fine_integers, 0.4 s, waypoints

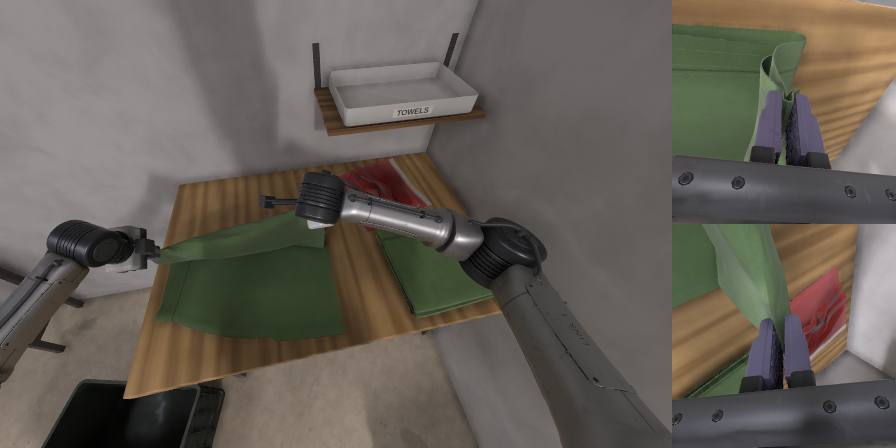R 611 -39 235, 61 0 -80, 80 1 61, 7. L 629 392 131, 43 0 -90, 90 1 43, 9. Base. Camera 233 -14 664, 59 -11 -80, -19 -98 0
61120,-3903,23452,18385,18569,6227,657,62948,39230,13141,19702,19873,4456,870,0,0,0

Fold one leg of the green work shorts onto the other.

56481,-4017,21448,18684,18852,5913,704,60889,39215,12413,19767,19943,4320,479,-14,0,0
